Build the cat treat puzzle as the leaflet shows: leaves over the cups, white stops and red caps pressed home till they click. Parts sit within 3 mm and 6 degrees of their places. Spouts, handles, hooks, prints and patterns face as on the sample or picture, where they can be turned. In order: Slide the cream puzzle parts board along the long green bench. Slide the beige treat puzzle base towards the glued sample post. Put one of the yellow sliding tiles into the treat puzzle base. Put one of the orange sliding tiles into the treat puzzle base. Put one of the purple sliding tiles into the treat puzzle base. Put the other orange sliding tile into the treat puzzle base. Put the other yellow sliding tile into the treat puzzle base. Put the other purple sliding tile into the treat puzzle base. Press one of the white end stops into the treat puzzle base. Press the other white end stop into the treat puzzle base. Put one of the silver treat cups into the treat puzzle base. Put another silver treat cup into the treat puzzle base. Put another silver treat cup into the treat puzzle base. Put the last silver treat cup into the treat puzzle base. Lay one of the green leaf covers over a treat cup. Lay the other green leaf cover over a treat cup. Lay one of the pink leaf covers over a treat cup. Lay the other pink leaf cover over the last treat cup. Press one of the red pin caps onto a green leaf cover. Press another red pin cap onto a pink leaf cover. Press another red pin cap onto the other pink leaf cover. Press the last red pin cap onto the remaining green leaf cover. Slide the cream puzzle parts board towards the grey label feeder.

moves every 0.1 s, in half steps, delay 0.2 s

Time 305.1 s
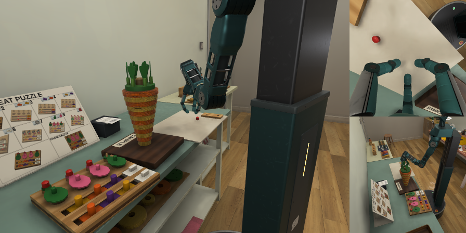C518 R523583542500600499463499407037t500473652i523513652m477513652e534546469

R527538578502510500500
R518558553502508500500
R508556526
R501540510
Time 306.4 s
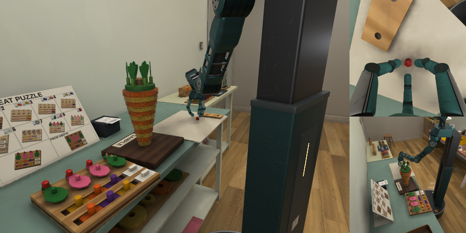C518 R531597563500600500455500411033t500476652i522512652m478513652e535538482

R500516500t500505500i496498500m504498500
R500508500t500505500i496498500m504498500
Rt500505500i496498500m504498500
Rt500505500i496498500m504498500
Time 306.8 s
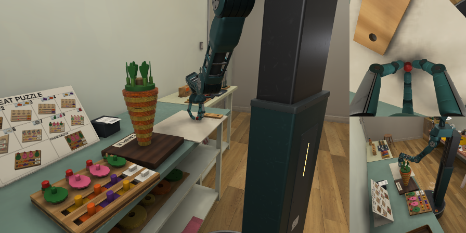C518 R531601563500600500455500411022t500482652i517510652m483510652e535538482

Rt500505500i496498500m504498500
R500498500t500499500i500500499m502499500
R500486500t500509495i488493493m512493493
R498470498t500519489i476486484m523487484
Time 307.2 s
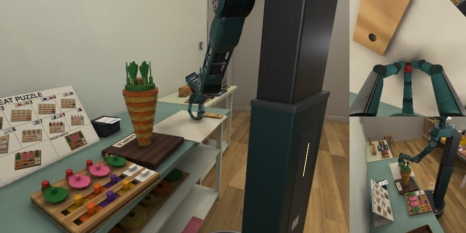C518 R531601563500600500455500411017t500485653i516509653m485509653e535538482

R495442490t500522487i473484481m526485481
R492424476500496500500t500517491i478487487m520488487
R483428449500492500500t500517490i477487485m522488485
R475450422500490500500t500520489i475485483m525486483
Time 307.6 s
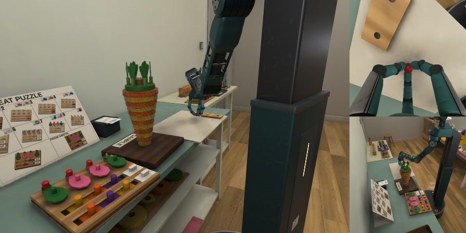C518 R530590561500600500456500410013t500487651i514508652m487508651e535540480

R467476400498488500500t500522487i472484479m527484480
R467492392498488500500t500523486i471483478m528484479
R466500388498490500500
R468502388498492500500
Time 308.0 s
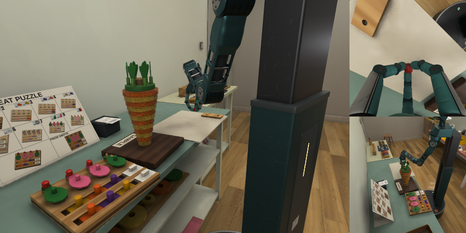C518 R524583542500600501463500407012t500487651i514508651m487508651e535547465

R468502388498494500500
R468502388498494500500
R468502388498494500500
R470502388498494500500
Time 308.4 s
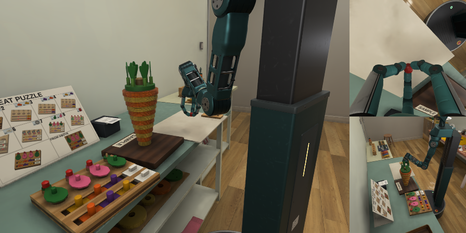C518 R518583519500600501468500405012t500487651i513508651m487508651e538553447

R468502386498492500500
R468502388498490500500
R467502390498486500500
R465502390498482500500
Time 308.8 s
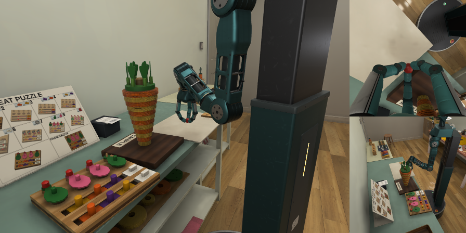C518 R511583495500600501473501404012t500487651i513508651m487508651e545554433

R461502390498476500500
R459502393498472500500
R455502393498466500500
R451500395498462500500
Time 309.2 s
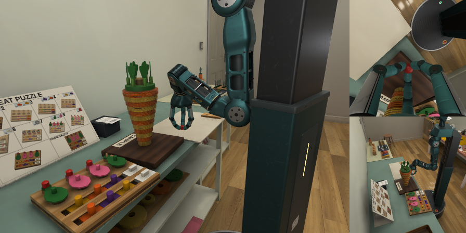C518 R504583473500600501489501401012t500487651i513508651m487508651e555553428

R445502395498458500500
R439502398498458502500
R433502400498458500500
R429500405498460500500
